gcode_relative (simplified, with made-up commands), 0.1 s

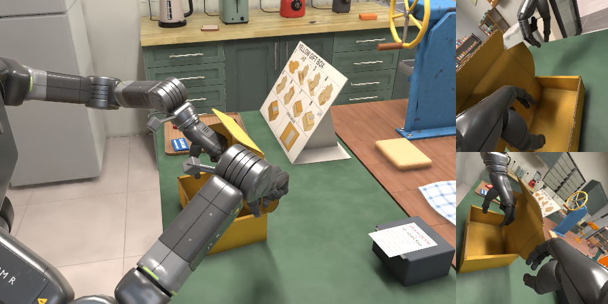R 553 -142 168, 11 18 -98, 56 80 21, 14, tips 15 32 125, 23 63 125, 6 60 126, -9 40 66, -21 39 60. L 498 68 120, 2 -2 -100, -79 61 -2, 60, tips 15 -9 125, 24 -84 125, 6 -84 125, -9 -40 65, -21 -39 60. Base. Camera 331 -808 688, 20 85 -49, 97 -25 -3

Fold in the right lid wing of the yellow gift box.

T1 G91 G1 X0.0 Y0.0 Z0.0 A0.0 B0.0 C0.0 S5.2
T1 M100 (thumb) 0.0 1.4 0.0
T1 M100 (index) 0.0 -1.2 0.0
T1 M100 (middle) 0.0 -2.1 0.0
T2 G91 G1 X1.3 Y0.5 Z-17.1 A0.3 B0.4 C-0.6 S60.3
